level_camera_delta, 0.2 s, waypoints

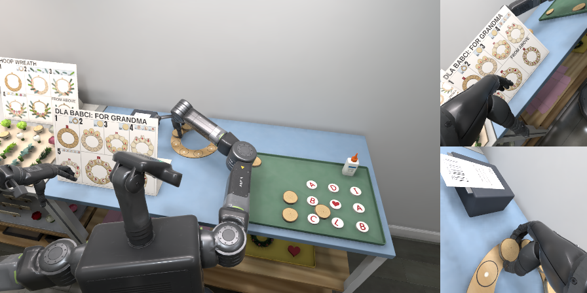R -204 859 954, 0 100 0, -33 0 94, 50, tips 15 13 124, 23 79 125, 6 78 125, -10 43 56, -22 42 51. L -538 735 531, 3 100 3, -52 4 -86, 96, tips 15 12 123, 21 -106 124, 4 -106 125, -13 -107 122, -28 -104 102. Base. Camera 880, -1 71 70, 100 1 0

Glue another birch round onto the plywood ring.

R500501500500500500506t500497500i500503500m500503500r500500500l500500500 L500500500500500500500 B500500500
